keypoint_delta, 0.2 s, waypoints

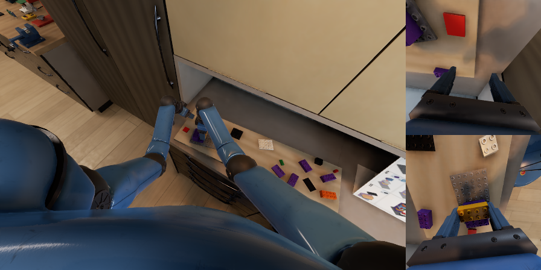R 9 756 465, 1 100 0, -29 0 -96, 62. L -98 772 613, 30 86 41, -81 0 59, 77. Base. Camera 1596, 0 86 51, 100 0 0

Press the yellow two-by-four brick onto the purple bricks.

R491498502495501491501501510 L500500500 B500500500
